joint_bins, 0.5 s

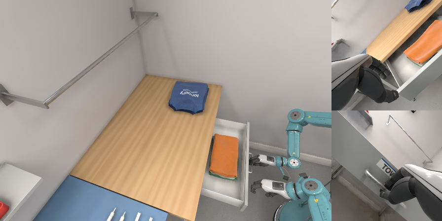R joints 69 36 -115 110 -33 -86 117, 524 -142 680, 62 0 -79, 79 0 62, 0, tips 16 44 123, 22 50 124, 7 46 123. L joints 103 41 -96 129 39 -83 90, 525 117 860, 14 -1 -99, -99 5 -14, 44, tips 15 -17 124, 21 -76 125, 4 -76 125. Torso joints 178. Base. Camera 794 550 1730, 28 -66 -69, -94 -34 -6

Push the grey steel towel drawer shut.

138 121 131 103 138 149 135 0 128 128 128 128 128 128 128 128 128 128 128 128 128 128 128 128 118 128 128 128 128 128 128 128 128 128 128 128 128 128
